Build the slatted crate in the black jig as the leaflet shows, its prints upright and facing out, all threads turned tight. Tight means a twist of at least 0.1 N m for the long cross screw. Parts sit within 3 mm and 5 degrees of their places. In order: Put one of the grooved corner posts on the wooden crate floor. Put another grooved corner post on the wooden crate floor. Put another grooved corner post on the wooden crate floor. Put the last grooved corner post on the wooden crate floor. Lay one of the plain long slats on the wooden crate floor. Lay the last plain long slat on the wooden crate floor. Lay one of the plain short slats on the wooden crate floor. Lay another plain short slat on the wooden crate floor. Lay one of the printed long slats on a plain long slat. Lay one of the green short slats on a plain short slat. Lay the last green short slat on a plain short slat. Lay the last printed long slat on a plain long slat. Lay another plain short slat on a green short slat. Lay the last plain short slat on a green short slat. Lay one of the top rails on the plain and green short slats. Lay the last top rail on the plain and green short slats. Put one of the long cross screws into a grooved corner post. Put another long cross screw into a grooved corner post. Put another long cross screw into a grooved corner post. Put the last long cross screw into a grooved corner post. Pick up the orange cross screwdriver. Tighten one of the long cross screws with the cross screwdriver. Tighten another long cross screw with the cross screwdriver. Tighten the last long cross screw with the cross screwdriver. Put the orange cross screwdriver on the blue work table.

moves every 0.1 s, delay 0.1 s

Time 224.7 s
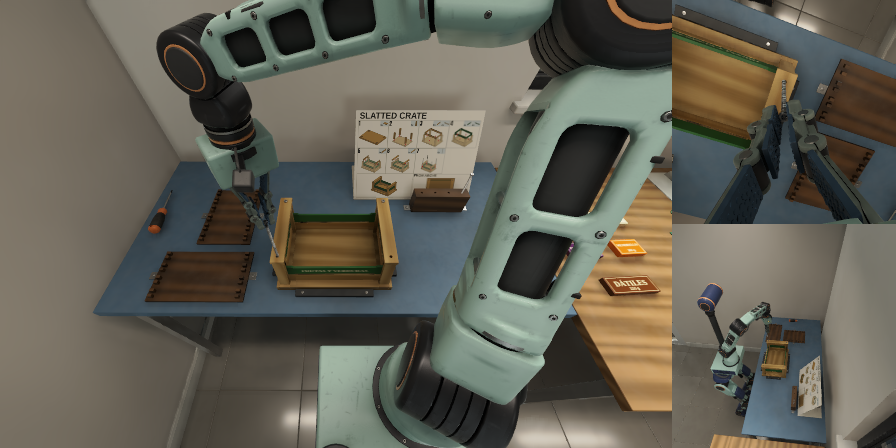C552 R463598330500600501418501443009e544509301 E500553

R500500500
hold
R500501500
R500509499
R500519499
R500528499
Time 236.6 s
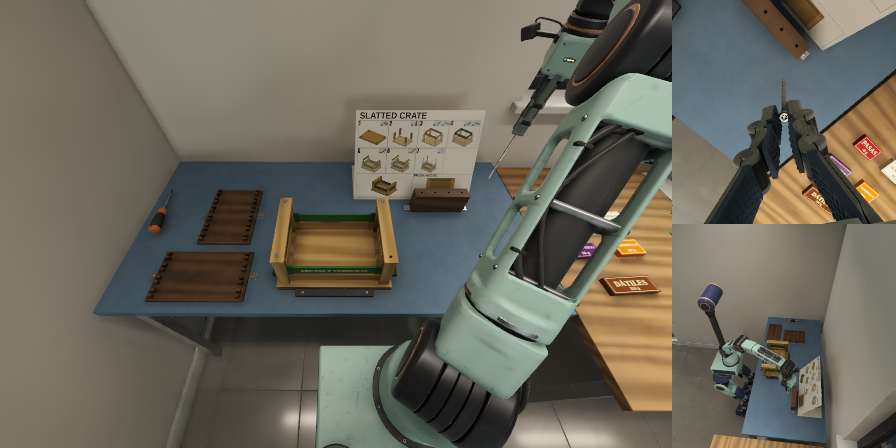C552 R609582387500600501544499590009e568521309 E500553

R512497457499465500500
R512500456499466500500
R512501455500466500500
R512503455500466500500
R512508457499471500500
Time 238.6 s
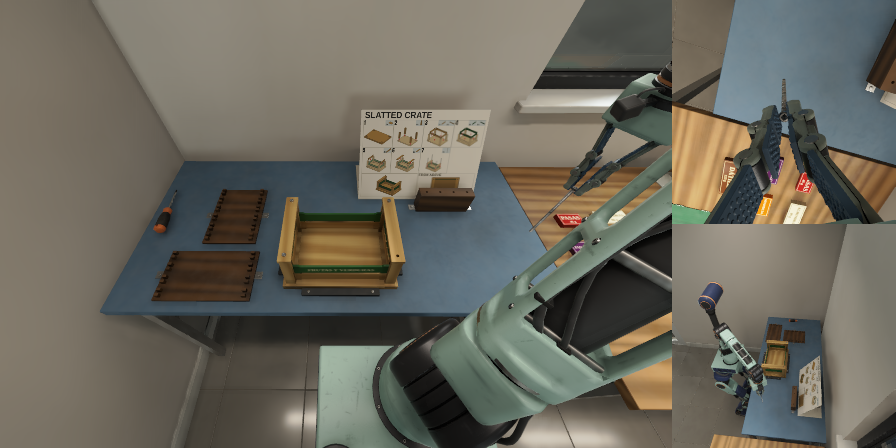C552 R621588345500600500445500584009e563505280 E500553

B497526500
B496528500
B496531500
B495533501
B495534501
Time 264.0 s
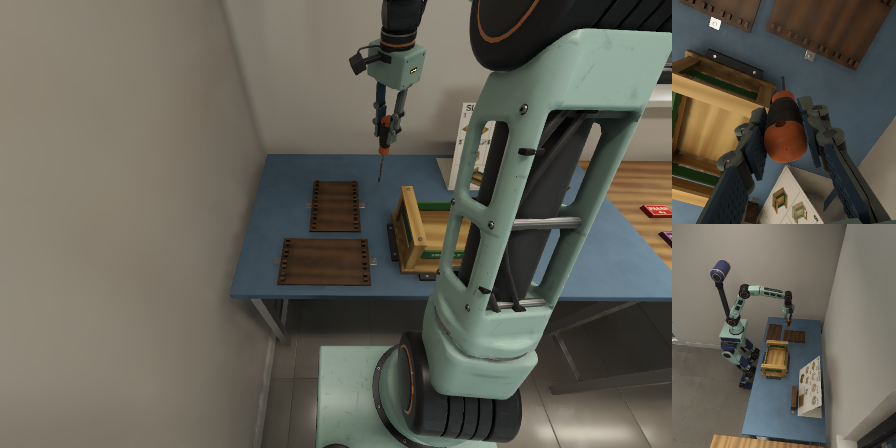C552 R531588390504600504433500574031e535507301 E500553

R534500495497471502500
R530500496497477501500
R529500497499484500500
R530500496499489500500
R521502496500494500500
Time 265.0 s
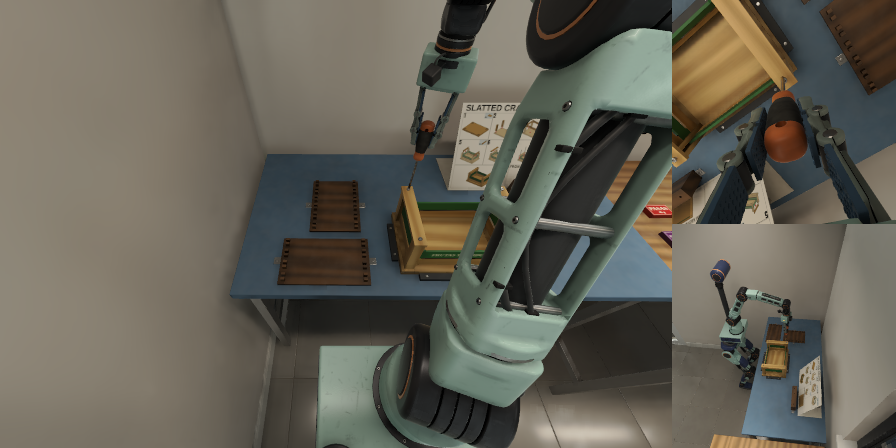C552 R552589387501600501407500536031e544508299 E500553

R502504506
R502504506
R501503503500499500500
R500503501
R500504500500500500500
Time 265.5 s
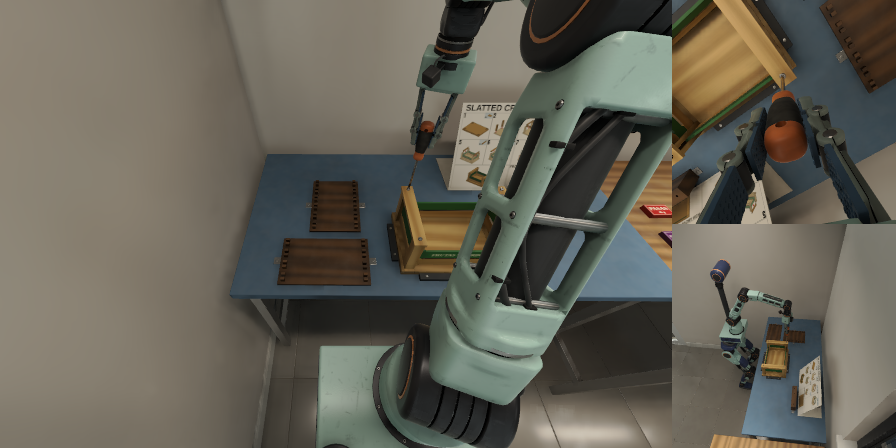C552 R553591389501600501406500535031e545509302 E500553

R500505500
R500504500
R500503500
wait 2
R499503497
R499503495500504500500
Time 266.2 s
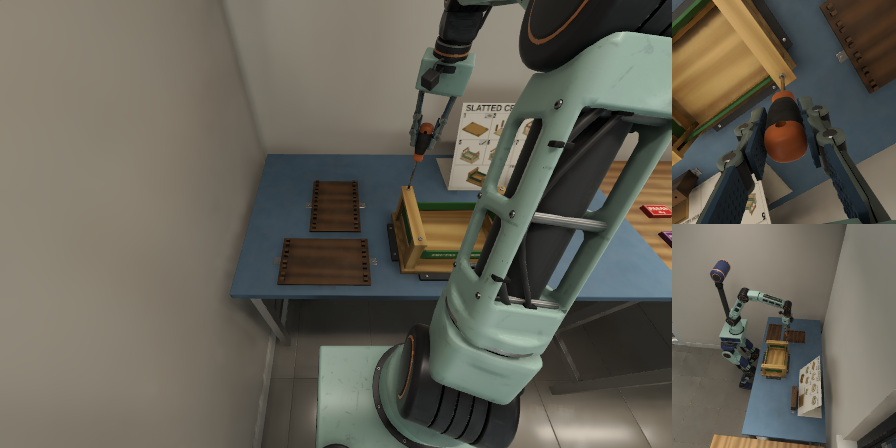C552 R553592389501600501406500535031e545509302 E500553

R500503496499524501500
R500503497498545501500
R499502499498554501500
R498502499499556501500
R499502499499557501500
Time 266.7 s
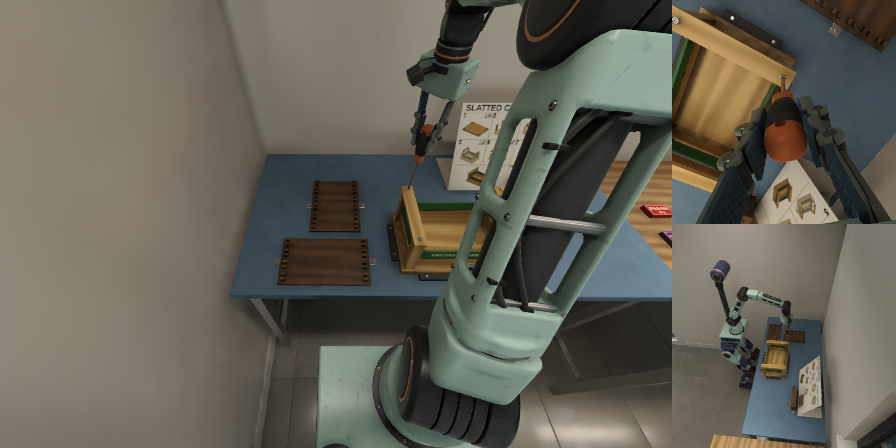C552 R553593388501600502438499579031e543508301 E500553

R499502499499557501500
R499502500499557502500
R498502500499557501500
R498502500500557501500
R498502500500556501500
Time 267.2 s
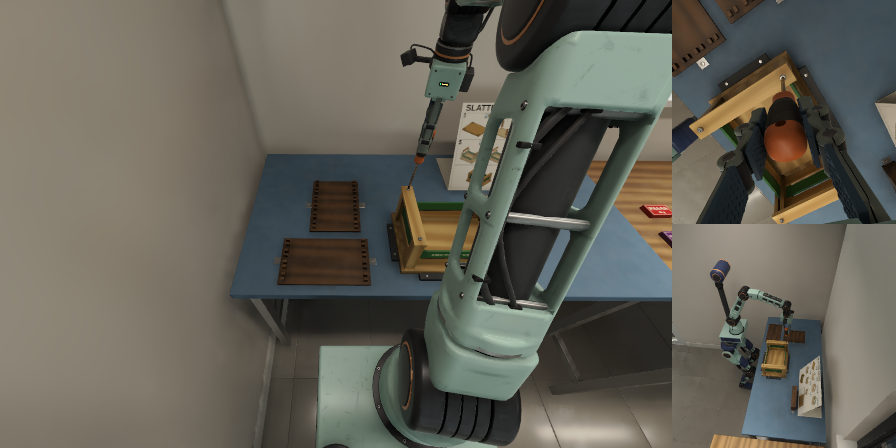C552 R553593388501600500539499592031e539508302 E500553

R499502501501557502500
R499502501501557501500
R499502501501557501500
R499502501501557501500e489501502
R500502501501556501500
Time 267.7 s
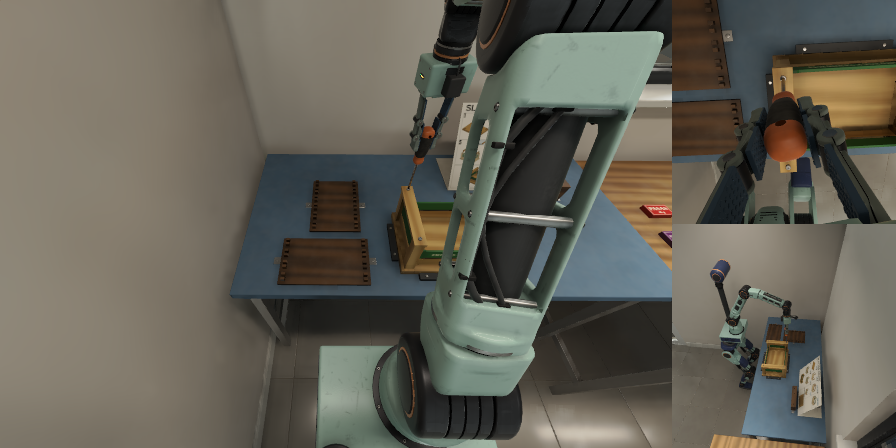C552 R553593388501600500599499511031e535508303 E500553

R499502501500557500500
R499502501500557500500
R500502501501557500500
R500502501501557500500
R500502501501557500500
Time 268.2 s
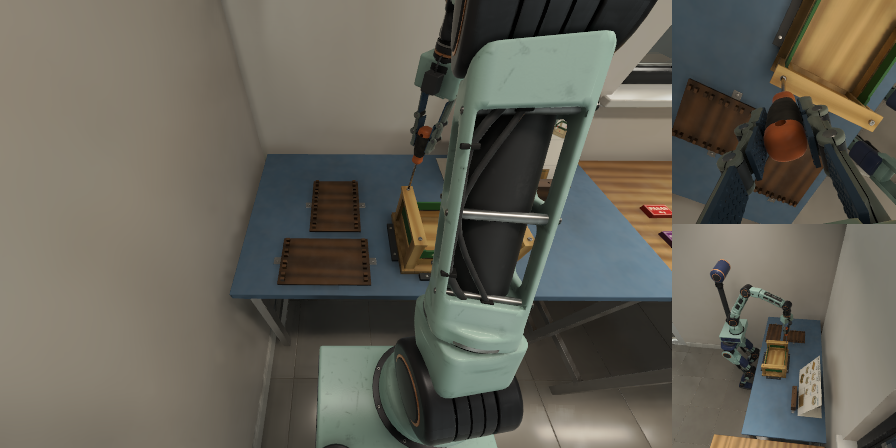C552 R553593388500600500559500419031e530509304 E500553

R500502501500557500500
R500502501500557500500
R500502500500557499500
R500502500500556499500
R501502500500558499500
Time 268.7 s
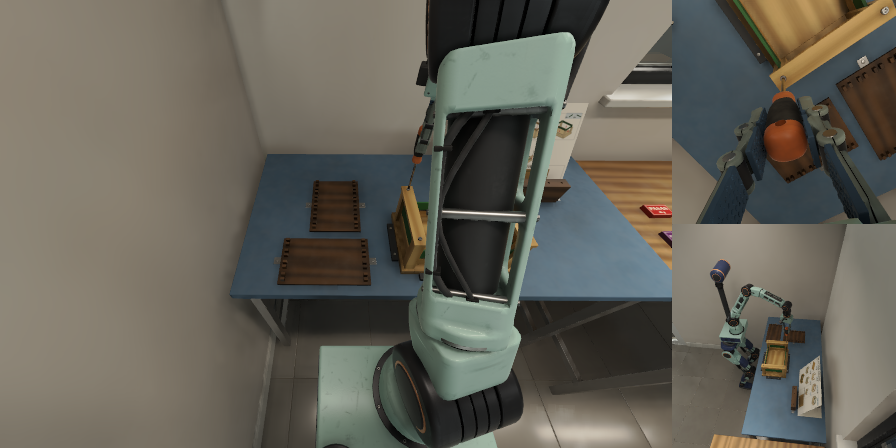C552 R553593388500600500459500409031e526510305 E500553

R501502500500555500500
R501502500500546500500
R500501500500534499500
R500497500
R500493500499498499500
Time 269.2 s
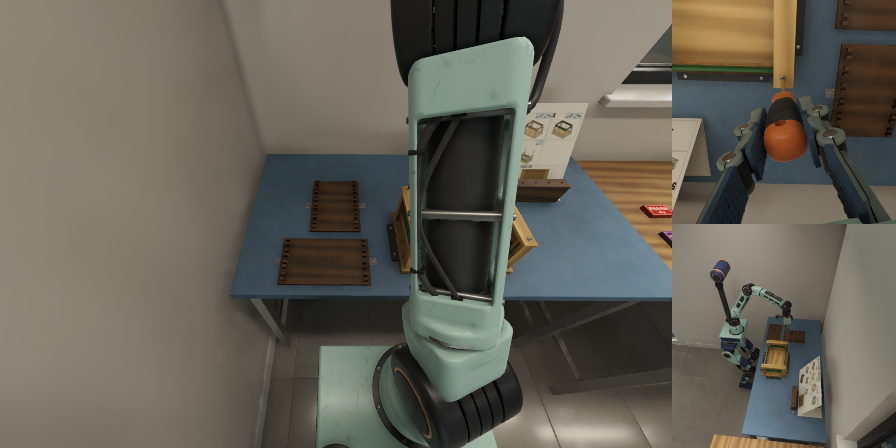C552 R553593388500600501403500475031e521511306 E500553

R501494500500475500500
R500498500500456500500
R500499500500448500500
R500499500500447500500
R500500500500446500500
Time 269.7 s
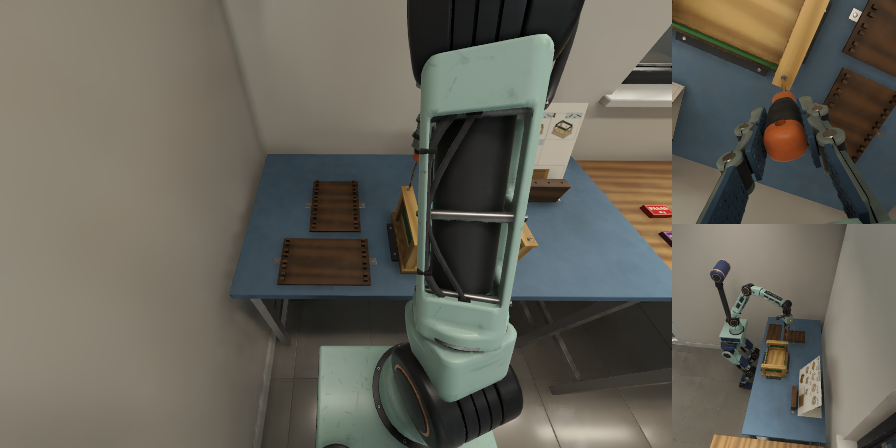C552 R553591388500600500428501430031e524510305 E500553

R500500500500446500500
R500499500500446500500
R500499500500446500500
R500500500500445500500
R500500500500446500500
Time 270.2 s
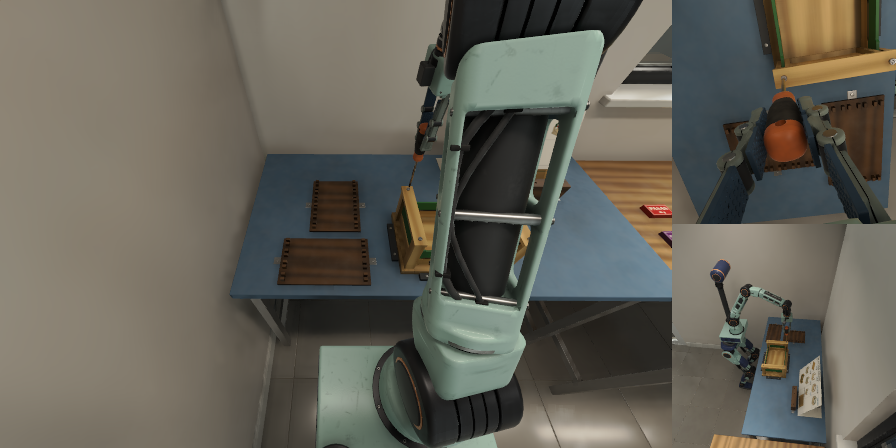C552 R553591388500600500521500402031e529509304 E500553

R500500500500446500500
R500500500500446500500e504499499
R500500500500446500500
R499500500500446500500
R500500500500446500500
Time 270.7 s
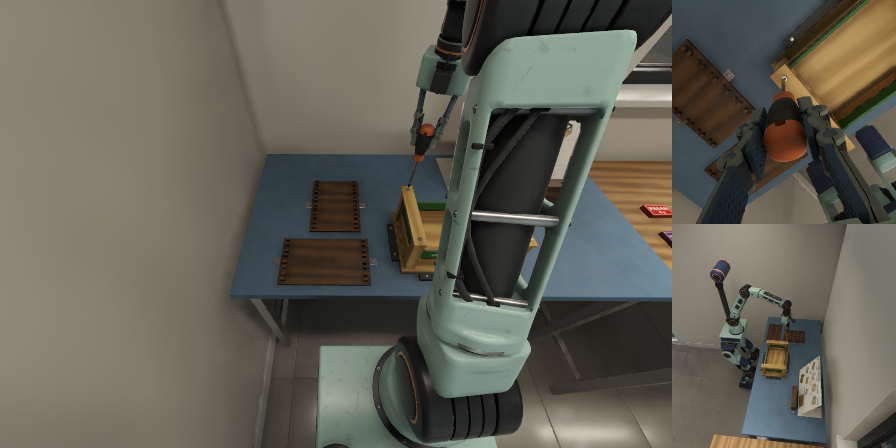C552 R553591388500600500594500467031e533509303 E500553

R500499500500446500500
R500500500500445500500
R500500500500445500500
R500500500500446499500
R500499500500446500500
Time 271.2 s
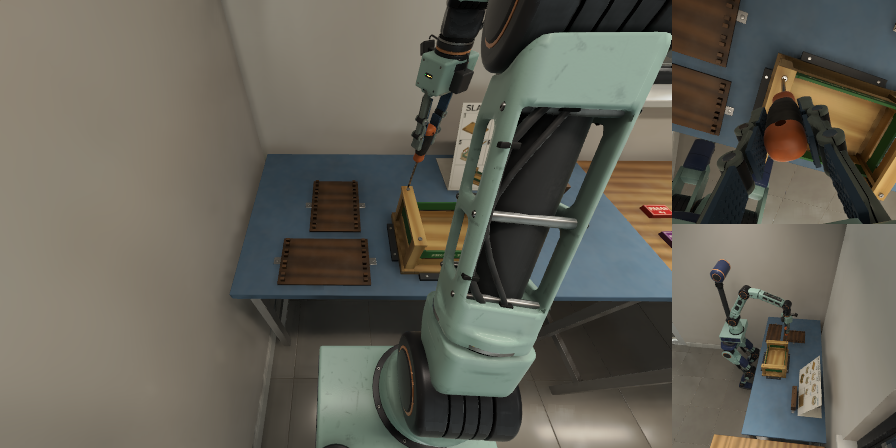C552 R553591388500600500578500563031e537508302 E500553

R500500499500446500500
R500500500500447500500
R500500500500456500500
R500500500500467500500
R500500500500482500500
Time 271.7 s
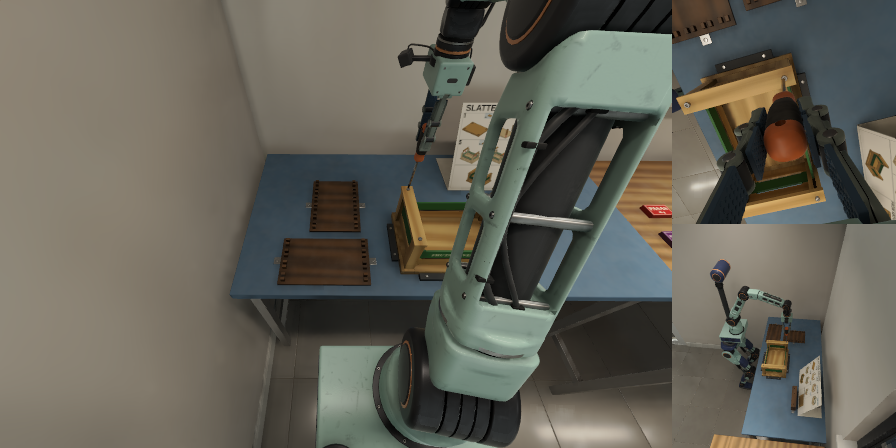C552 R553591388500600500493500600031e540508302 E500553

R500499500500494500500
hold
R500500500
hold
R500501501
R499503502
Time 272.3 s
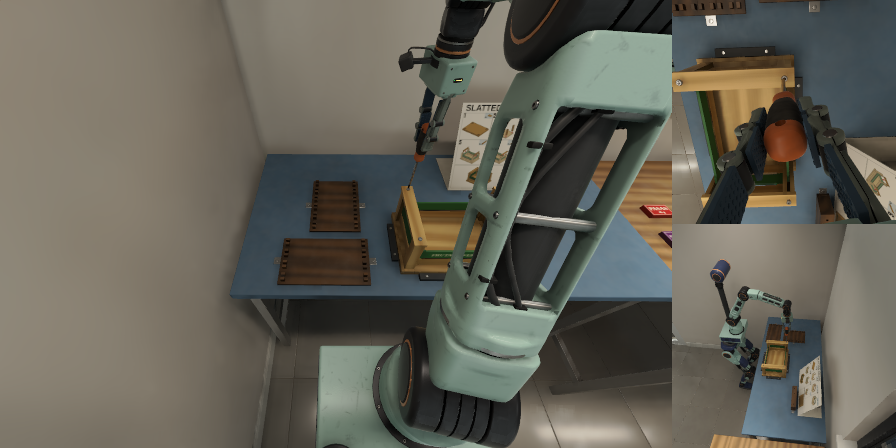C552 R553591388501600500477500597031e541508302 E500553

R499505502
R500506501
R500505499
R501505499500503500500
R500505499500523500500
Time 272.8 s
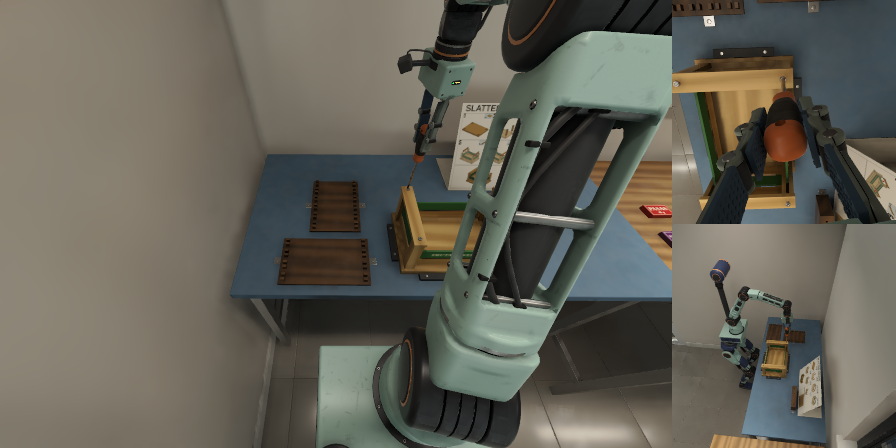C552 R553592388501600500478500597031e541509303 E500553

R500505500500544500500
R500505500500554500500
R500505500499556501500
R500505500499556501500
R499505500499556500500
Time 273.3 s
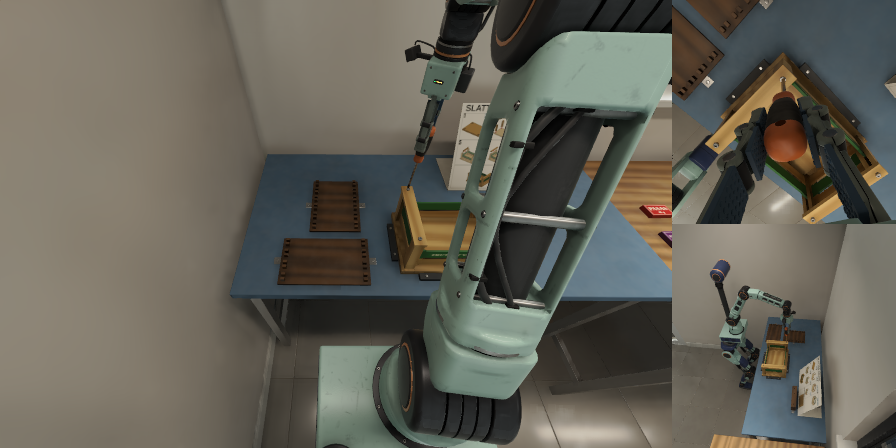C552 R553592388500600501557499582031e538508302 E500553

R499505500500557500500
R499505500500557501500
R499505500500557501500e490502503
R499505501500557501500e489502504
R499505501500556501500
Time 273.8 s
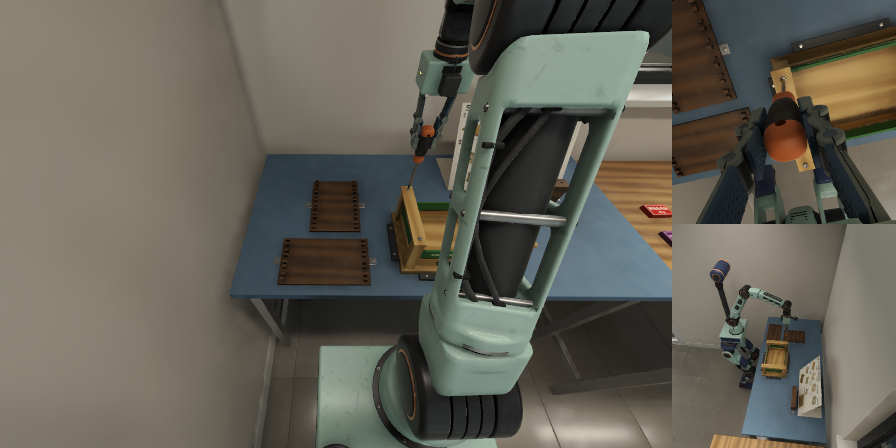C552 R553592388501600500600499492031e534509303 E500553

R499505501500556501500
R499505501501557501500
R499505501501556501500
R499505501501556501500
R499505502501556500500
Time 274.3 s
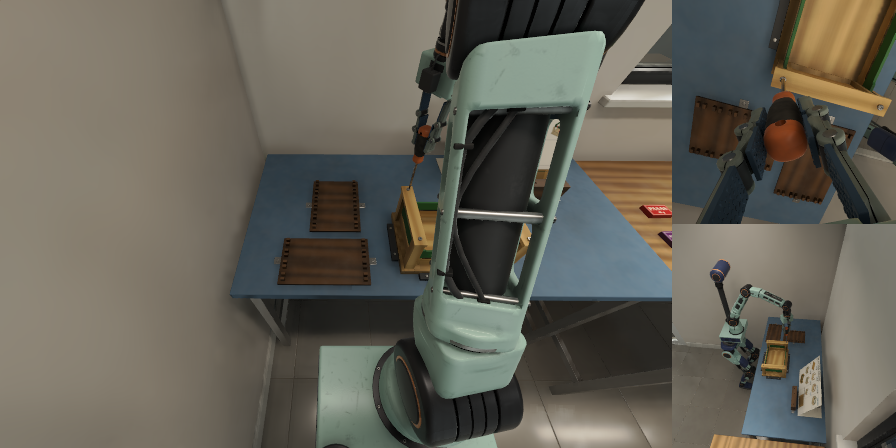C552 R553592388501600500543499410031e530510305 E500553

R499505502501556500500
R499505502501557500500
R500505502501556500500
R500505502502556500500
R500505501502557500500
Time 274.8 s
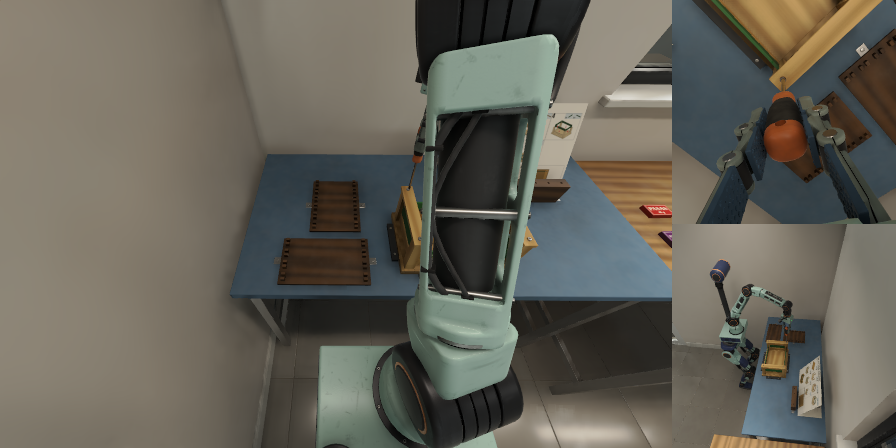C552 R553592388500600499444499417031e525511307 E500553

R500505501501556499500
R500505501500546499500e487504503
R500504501500534499500e489504503
R500500501e494502500
R501497501501498500500e499499498
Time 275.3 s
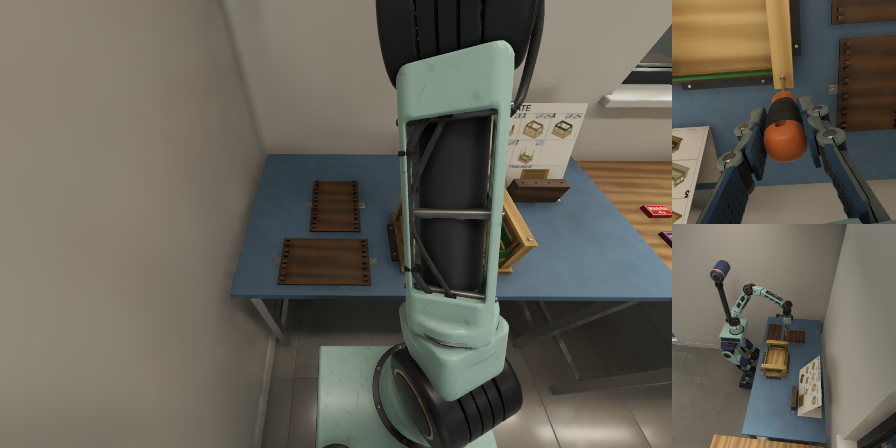C552 R553592388500600500401500483031e520512308 E500553

R500496500501475500500e505497497
R500497499500456500500e510496496
R500499500500448499500
R500500501500446500500
R500500500500446500500
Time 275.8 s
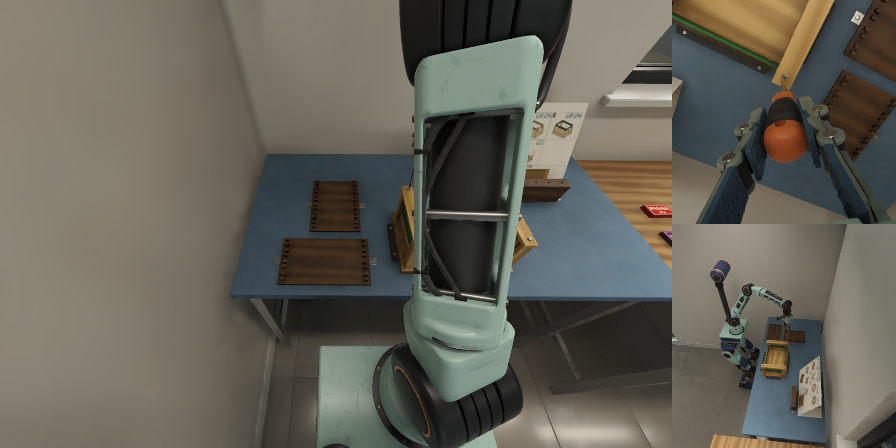C552 R553591388501600500432501427031e523511306 E500553

R501499499500446500500
R500500499500446500500
R499500500500446500500
R500500500500447500500
R500499500500447500500
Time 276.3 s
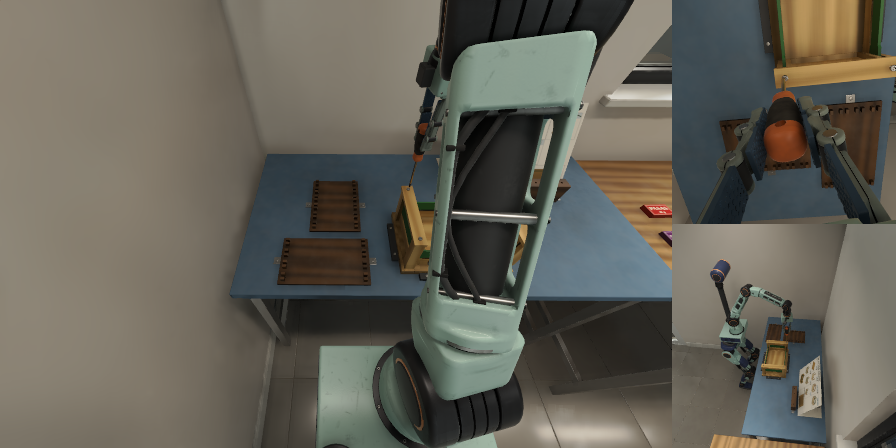C552 R553591388500600501526500404031e528509304 E500553

R500500500500446500500
R500500500500445500500
R500500500500445500500
R500499500500446500500
R500500500500445500500
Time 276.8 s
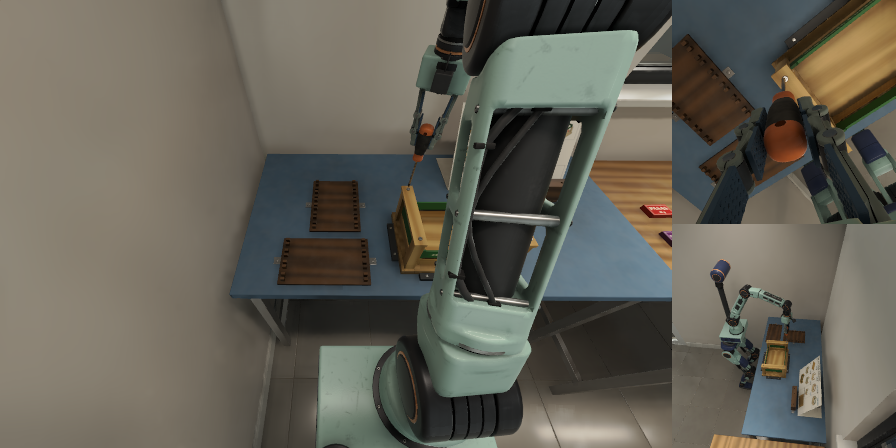C552 R553591388500600500596500472031e533509303 E500553

R500500500500446500500
R500500500500446499500
R500500500500446500500
R500500500500446500500
R500500500500446500500
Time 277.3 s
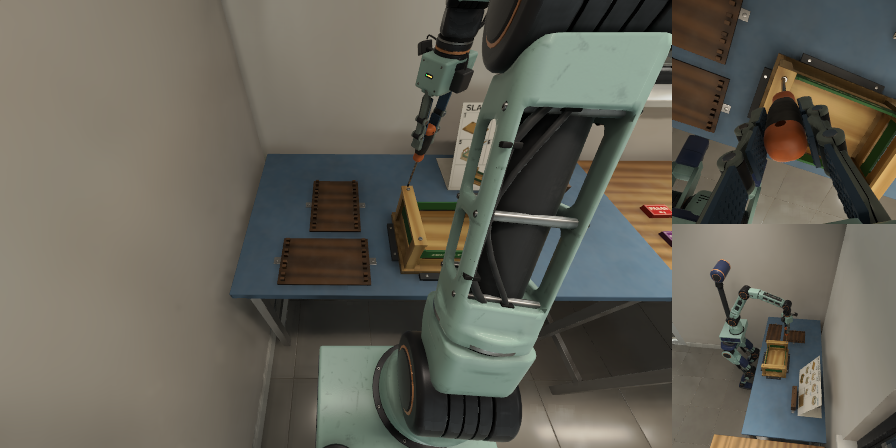C552 R553591388500600500574500567031e537508302 E500553

R500500500500445500500
R500500500500447500500
R500500500500456500500
R500500500500467500500
R500500500500482500500
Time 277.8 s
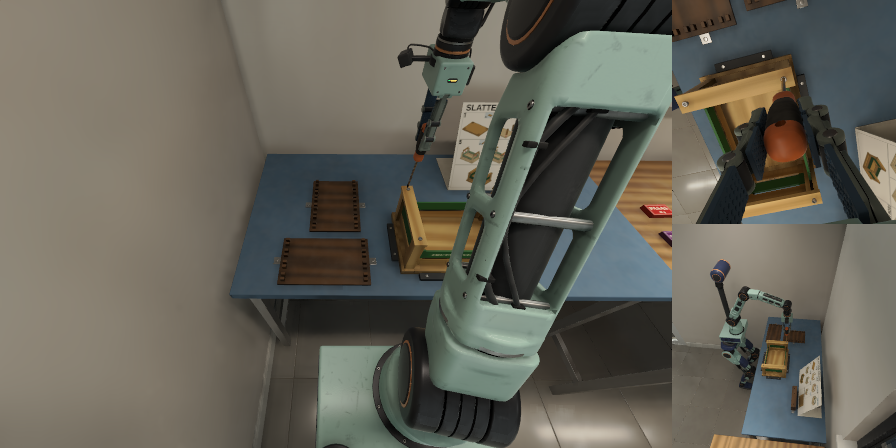C552 R553591388500600500492500600031e540509302 E500553

hold
hold
hold
R501500500
R502502501
R501505501
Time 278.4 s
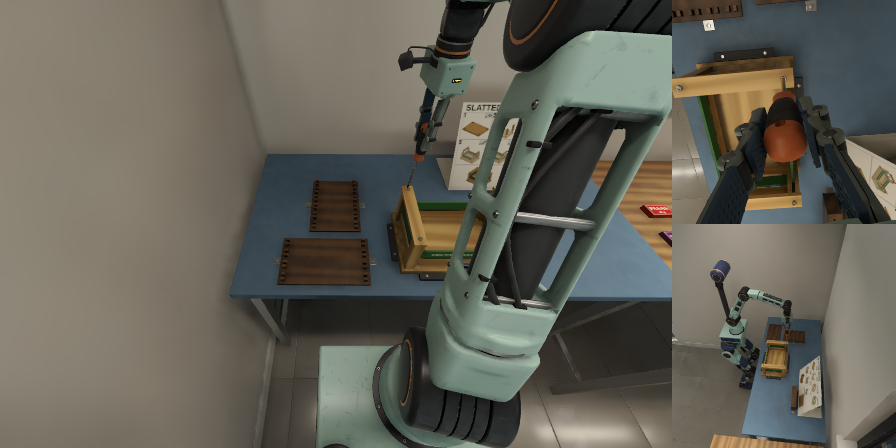C552 R553591388500600500482500598031e541509302 E500553

R500506500
R499505499
R499505499500503500500e495499499
R499505499500522500500
R499505499499543500500
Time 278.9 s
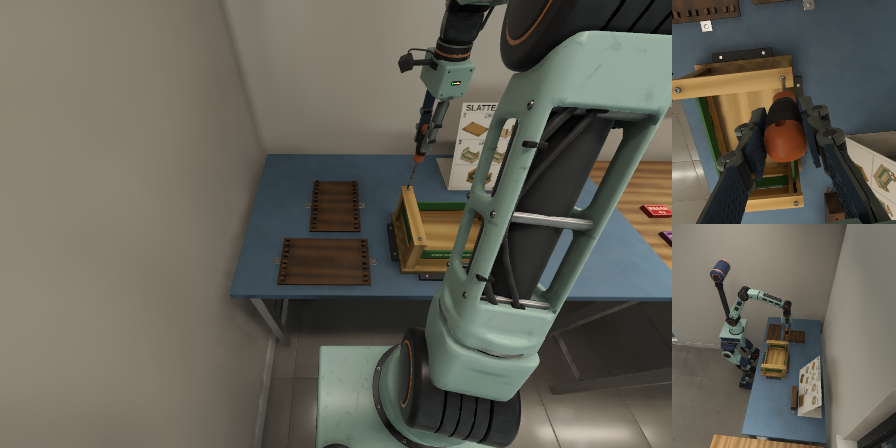C552 R553592388500600501488499599031e540509302 E500553

R499505500499553500500
R500505501499556501500
R500505500500556501500
R499505500500556500500
R499505501500555500500
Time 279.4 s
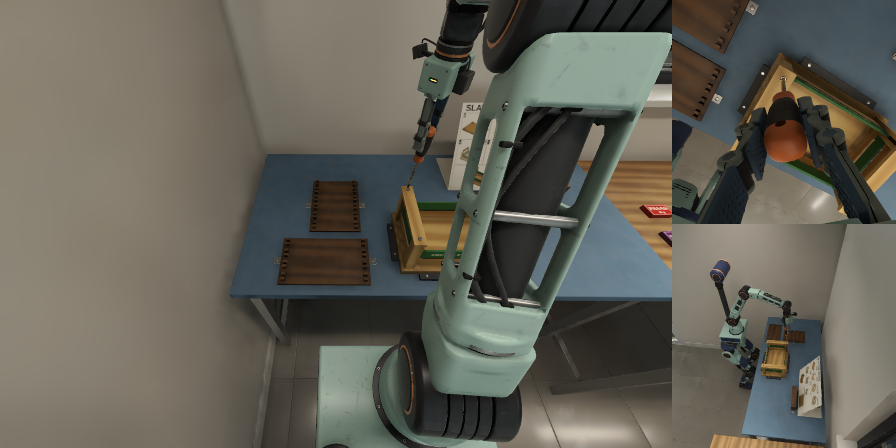C552 R553592388500600501576499565031e537509303 E500553

R499505501500556500500
R499505501500556501500
R499505501500556501500
R499505501500556500500
R499505501500557500500
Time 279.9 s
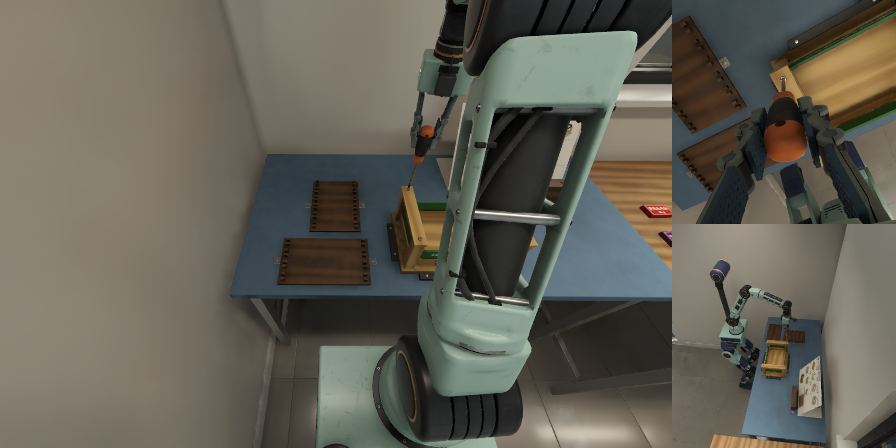C552 R553592388501600500595499468031e533509304 E500553

R499505501501556500500
R500505501501556501500
R500505501501556500500
R499505502501556500500
R499505502501555500500e487502503
